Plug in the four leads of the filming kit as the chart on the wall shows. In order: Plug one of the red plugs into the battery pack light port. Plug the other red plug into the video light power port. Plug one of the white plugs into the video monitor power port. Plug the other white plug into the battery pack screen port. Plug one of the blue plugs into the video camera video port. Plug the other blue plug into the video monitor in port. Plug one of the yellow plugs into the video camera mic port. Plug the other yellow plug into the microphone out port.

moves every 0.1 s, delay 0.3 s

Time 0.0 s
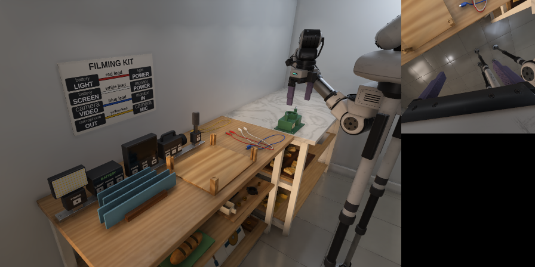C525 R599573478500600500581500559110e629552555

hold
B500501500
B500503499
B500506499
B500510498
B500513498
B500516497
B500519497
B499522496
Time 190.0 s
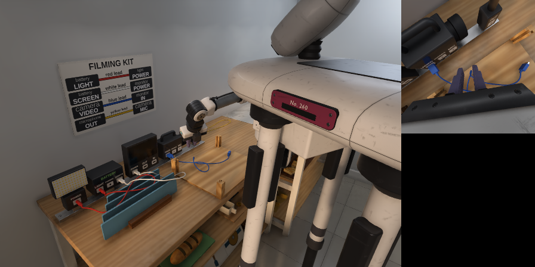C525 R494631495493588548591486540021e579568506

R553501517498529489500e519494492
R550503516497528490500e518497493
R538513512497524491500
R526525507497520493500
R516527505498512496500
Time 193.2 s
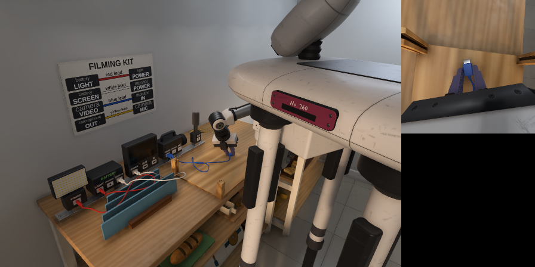C525 R541651507533589532591480463021e606573497

hold
hold
R501501499499500500490
R501501499499500500490
R501501499499500500490
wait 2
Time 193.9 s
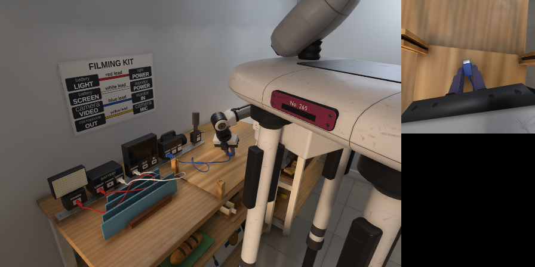C525 R541651507530589534591483462019e609573496

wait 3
R501490499
R500477499500499500500e503486493
R497463499501494500500e506478488
R492455497501488501500e508478486
R484456494500482502500e506483488
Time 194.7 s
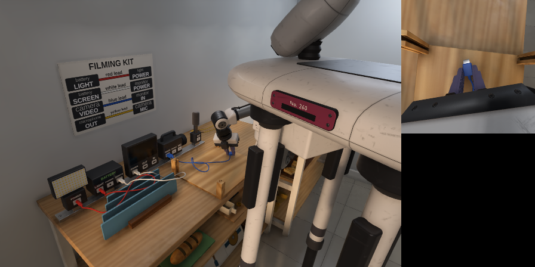C525 R541648507530589533591483463019e610573495

R475462490500478502500
R463477484500476503500
R453490479500476503500
R447498476500475503500e465500521
R446500475500475504500e461499519
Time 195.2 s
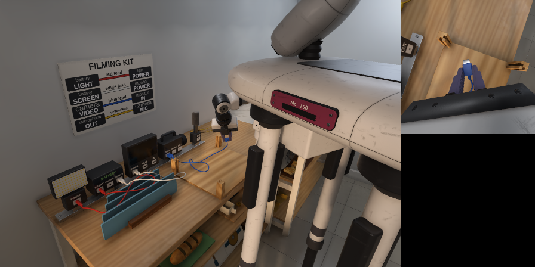C525 R533628504517590541598486489019e612564490

R446500474499476504500
R446500473498476504500
R445501473498475503500e456523524
R445500473498475504500e454527521
R446500472498476503500e454517515
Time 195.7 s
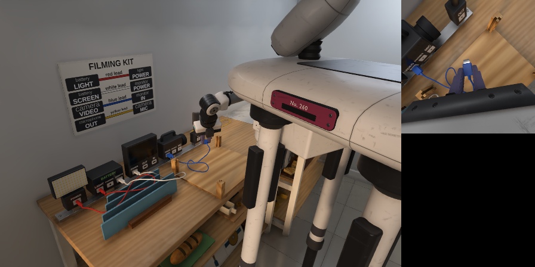C525 R505626491493590542594492532019e594564499

R448500473498477503500e457509509
R452502479498480503500e463509506
R458503488498484503500e470509503
R470504497499490502500
R481505504
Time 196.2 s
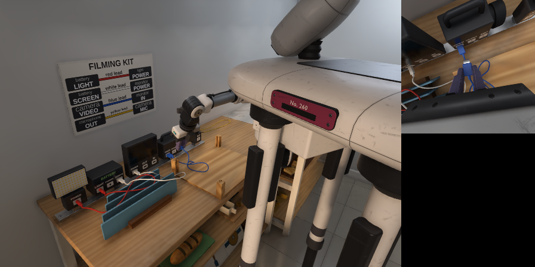C525 R478627477473591532572498569019e571572508

R491503505500499500500
hold
hold
hold
hold
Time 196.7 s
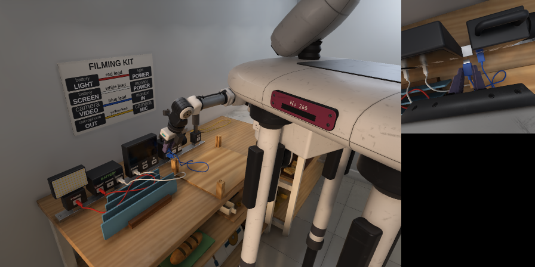C525 R466629476468591527563500577019e561575509

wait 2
R496507497500500502500
R491514493499500504500
R488520489499500505500
R486522488499500506500
R486522488499500507500
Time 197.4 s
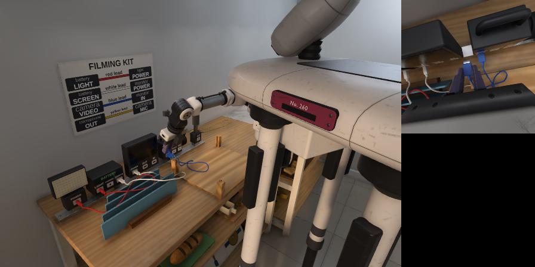C525 R465630476466590527564501577019e560576509

R487520489499500506500
R490515494e493508502
R493510499500500502500
R495505502
R496502503
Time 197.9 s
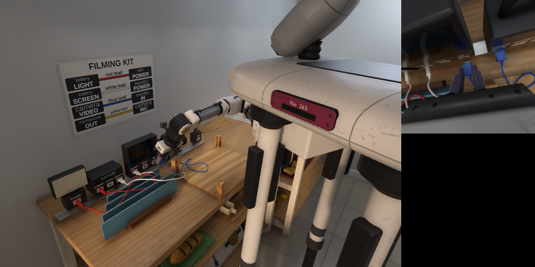C525 R458641470458587525563508577019e554584511

R496500503
R496499503
R494499505
R492499506
R491499508
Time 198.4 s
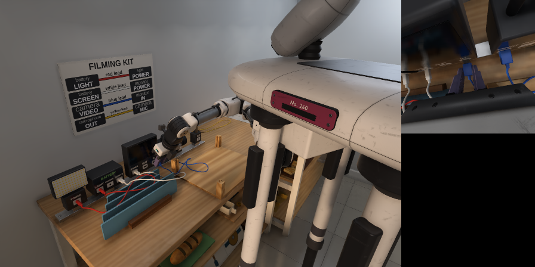C525 R456643471457587525563509577019e553585511

R489500509
R487500511
R486500512
R485500512
hold
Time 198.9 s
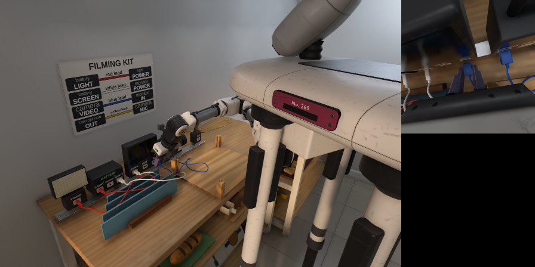C525 R456643471459588524564508577019e552585511

hold
R489501510
R488501510
hold
hold
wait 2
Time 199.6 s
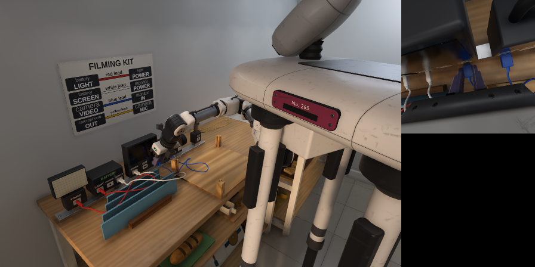C525 R455643471459588524563508577019e551585511

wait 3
R491501508
R494501505
R497501503e503500500
R500501501e504499500
R500501500
hold
hold
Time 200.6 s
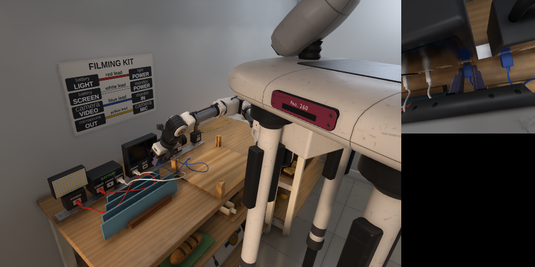C525 R455643471458587525563508577019e551585511

R497500503
R495500505
hold
hold
R497501503
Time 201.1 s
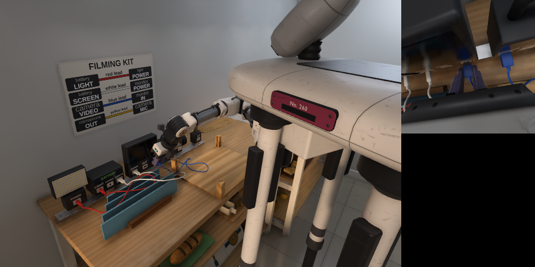C525 R455643471457586525563509577019e552585511

R499501501
R500501501
hold
hold
R500500501502500499500
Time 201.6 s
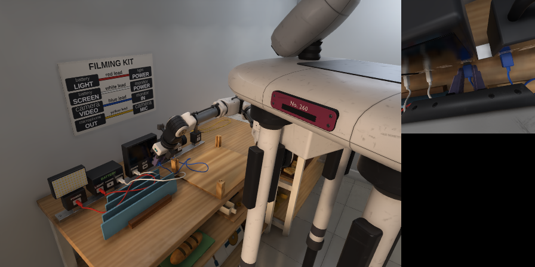C525 R455643471457586525563509577019e552585511

R501500500504500499500
R501500500504501498500
R501500500503501499500
R500500500502500499500
hold
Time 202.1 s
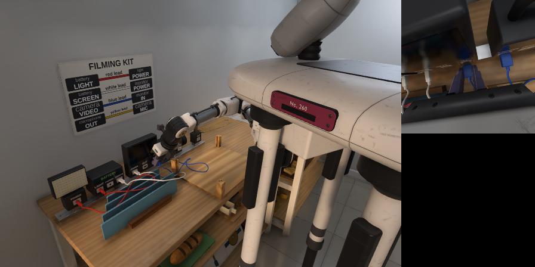C525 R455643471457586528563506577019e551585510

R499500501
R497500503
R495500504
R494500505
R493500506
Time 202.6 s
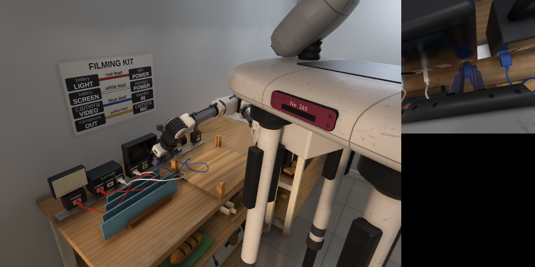C525 R455643471459586530563503577019e549583510

R493500507
R491500508
R493500507
hold
hold
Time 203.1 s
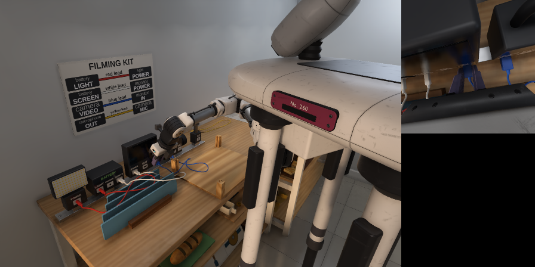C525 R454643472460587529563503578019e549584510

R495501505e499497499
R497501503
R499501502
R501501500
hold
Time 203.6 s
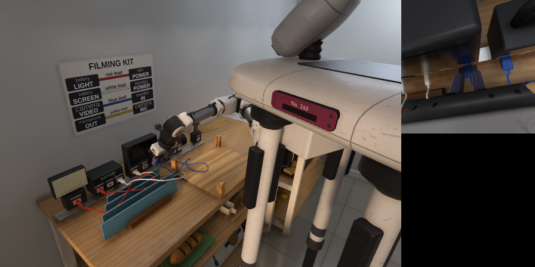C525 R454643472460587529563503578019e548583510

hold
R501500500500500500517
hold
hold
hold
hold
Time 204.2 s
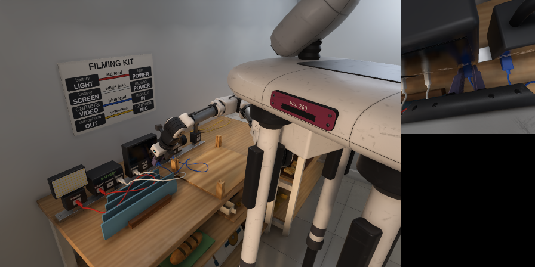C525 R454643472458586530563503578019e549583510

hold
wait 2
R504491497500500500495
R509481493
R514468491500499500500
R517462493500498500500e516479497
